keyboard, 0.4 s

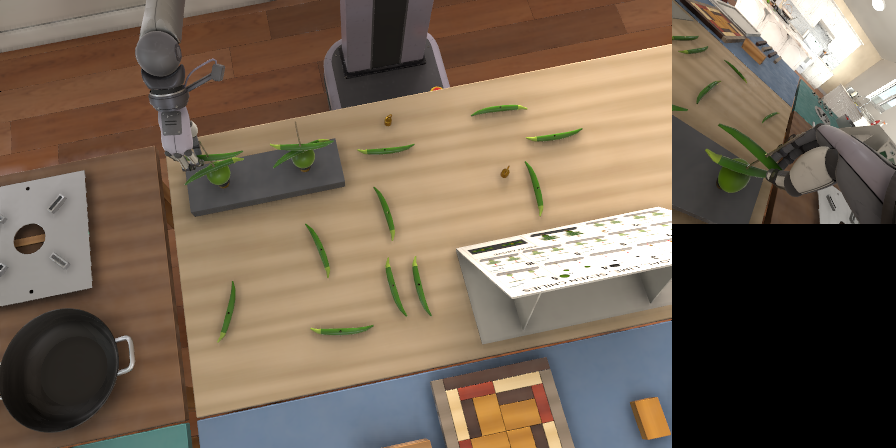R -288 947 437, 8 100 -5, -1 -5 -100, 7, tips 12 28 104, 19 47 105, 4 47 106, -8 36 47. Base. Camera 1109, -3 95 31, 100 3 0

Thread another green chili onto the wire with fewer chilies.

> f17 s1 x7
